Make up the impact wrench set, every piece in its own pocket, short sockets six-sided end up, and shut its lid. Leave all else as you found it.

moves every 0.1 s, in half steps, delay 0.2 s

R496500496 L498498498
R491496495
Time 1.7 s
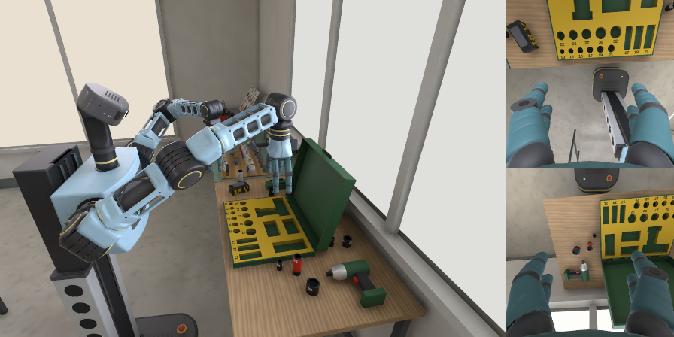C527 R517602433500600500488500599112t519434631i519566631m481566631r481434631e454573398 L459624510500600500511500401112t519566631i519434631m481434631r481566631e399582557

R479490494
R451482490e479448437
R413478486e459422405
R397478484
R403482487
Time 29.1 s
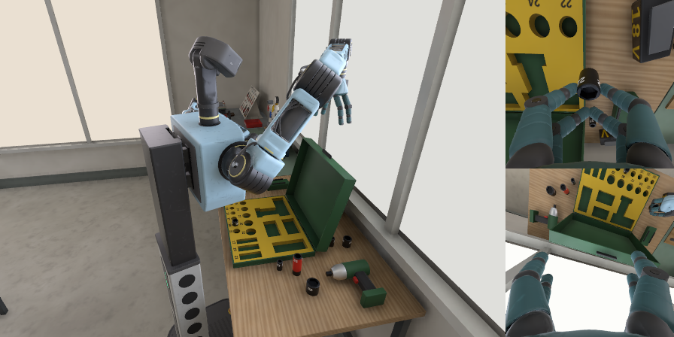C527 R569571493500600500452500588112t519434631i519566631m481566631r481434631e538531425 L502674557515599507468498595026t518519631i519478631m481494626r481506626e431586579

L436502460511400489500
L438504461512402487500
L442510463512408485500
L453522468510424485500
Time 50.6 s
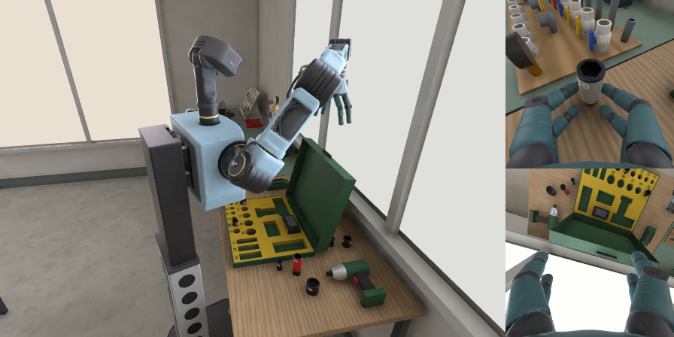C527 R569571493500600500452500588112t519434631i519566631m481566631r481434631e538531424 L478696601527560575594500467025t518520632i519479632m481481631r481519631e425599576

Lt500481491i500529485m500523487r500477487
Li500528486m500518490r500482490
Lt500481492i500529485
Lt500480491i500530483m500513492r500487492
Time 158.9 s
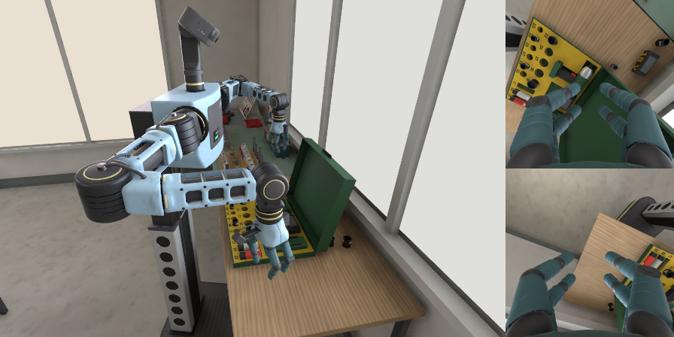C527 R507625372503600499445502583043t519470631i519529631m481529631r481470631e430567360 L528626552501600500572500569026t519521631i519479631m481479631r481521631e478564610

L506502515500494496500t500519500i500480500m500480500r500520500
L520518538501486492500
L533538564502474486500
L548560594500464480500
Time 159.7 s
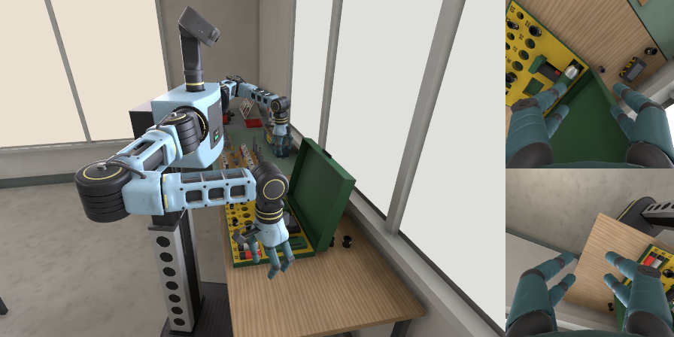C527 R507625372503600499445502583043t519470631i519529631m481529631r481470631e430567360 L536635566510599501557493582064t519540631i519460631m481460631r481540631e471565612

L565590632496450467500
L567590633494452467500
L567590633494452467500
L565590632492452467500
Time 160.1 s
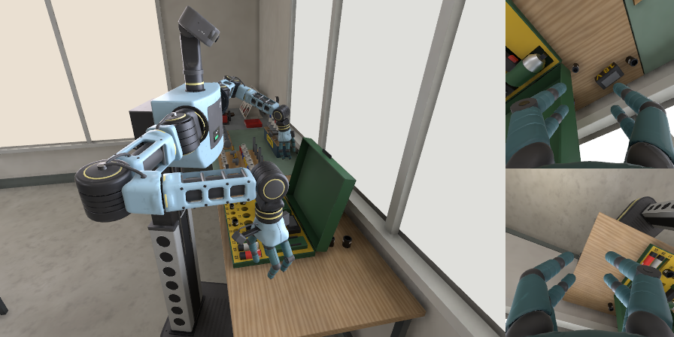C527 R507625372503600499445502583043t519470631i519529631m481529631r481470631e430567360 L547649585525597503532489594064t519540631i519460631m481460631r481540631e469566612

L566588630490452467500
L566590630488452466500
L564588626486454468500
L558582611485460470500e580538471
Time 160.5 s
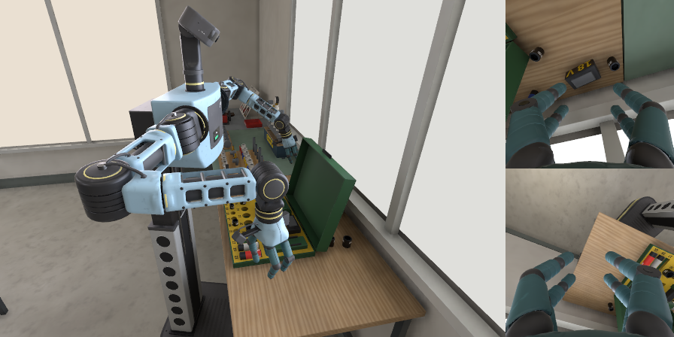C527 R507625372503600499445502583043t519470631i519529631m481529631r481470631e430567360 L558663605538592506506491599064t519540631i519460631m481460631r481540631e476569610

L548574592489468475500e572548468
L533564564e560546469
L520556540499488488500
L508540519
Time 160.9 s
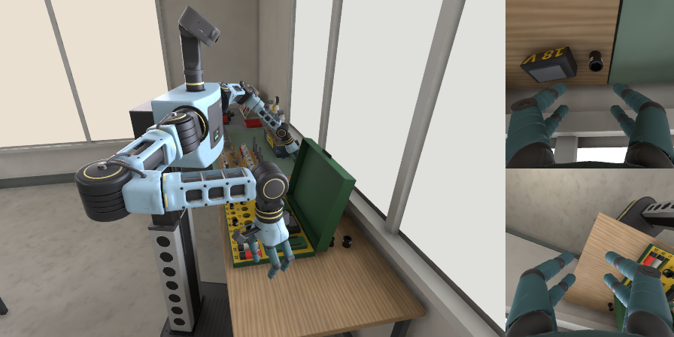C527 R507625372503600499445502583043t519470631i519529631m481529631r481470631e430567360 L567676621549587508485500599064t519540631i519460631m481460631r481540631e487575606

hold
hold
hold
hold
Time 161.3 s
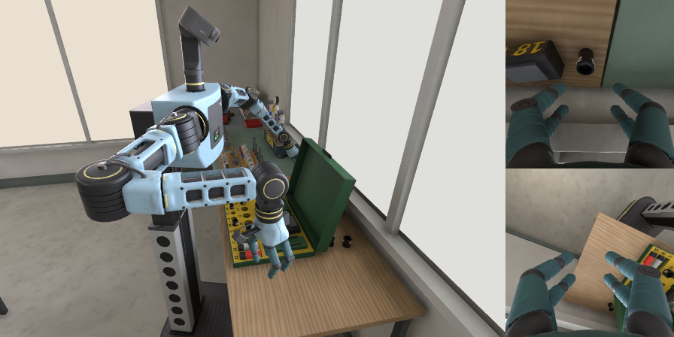C527 R507625372503600499445502583043t519470631i519529631m481529631r481470631e430567360 L568682624552585509482500598064t519540631i519460631m481460631r481540631e490579604

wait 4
L500498498
hold
hold
hold
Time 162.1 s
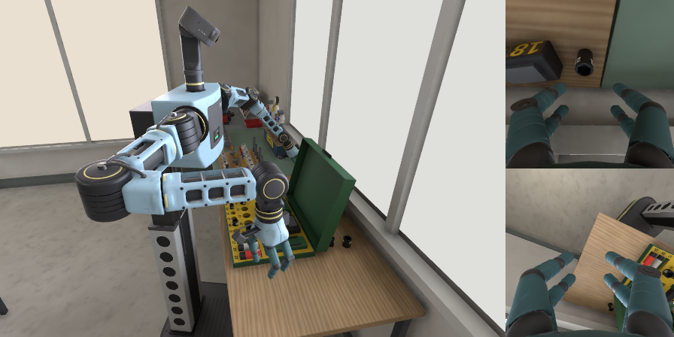C527 R507625372503600499445502583043t519470631i519529631m481529631r481470631e430567360 L569682624552585510482500598064t519540631i519460631m481460631r481540631e490579604

L497514494t500495500i500506500m500506500r500494500
L495528489t500489500i500512500m500512500r500488500
L495544487t500488500i500512500m500512500r500488500
L495550491t500488500i500512500m500512500r500488500
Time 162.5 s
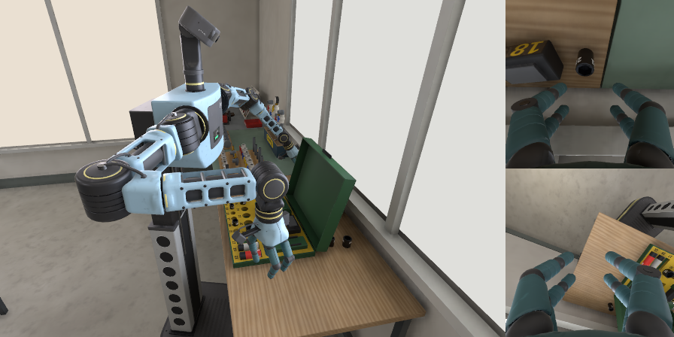C527 R507625372503600499445502583043t519470631i519529631m481529631r481470631e430567360 L569684624552585509482500598055t519535632i519464631m481464631r481536631e491580603

L497548492t500487500i500512500m500512500r500488500
L494538497t500487500i500512500m500512500r500487500
L496524500t500494500i500507500m500510500r500494500
L496512500t500500499i500501500m500505500r500494500
